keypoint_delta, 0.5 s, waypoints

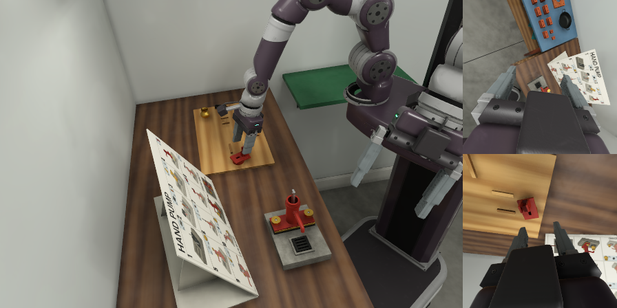R -24 708 860, -24 97 -3, 47 9 -88, 54. L 209 413 363, -43 86 -28, -86 -30 41, 94. Base. Camera 815, -5 66 75, 100 8 0

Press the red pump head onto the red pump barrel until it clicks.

R453522524555513507559501509 L500499501500501500500501500 B500500500
